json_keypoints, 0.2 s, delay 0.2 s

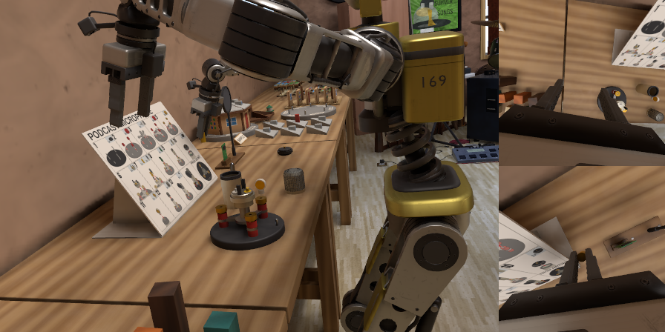R 586 -324 966, 37 -9 -92, -23 -97 0, 15. L 446 320 1148, 33 -5 -94, -14 -99 0, 67. Base. Camera 29 1023 1256, 28 -92 -28, -96 -26 -13
{"right": {"points": [541.5, -312.6, 1076.6, 590.2, -306.6, 965.7, 582.0, -340.5, 965.8]}, "left": {"points": [406.1, 325.9, 1260.5, 439.9, 277.0, 1147.6, 452.1, 362.9, 1147.4]}, "base": [0.0, 0.0, 0.000]}

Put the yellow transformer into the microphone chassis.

{"right": {"points": [495.3, -252.8, 1083.0, 537.4, -239.6, 971.0, 539.1, -259.6, 971.1]}}
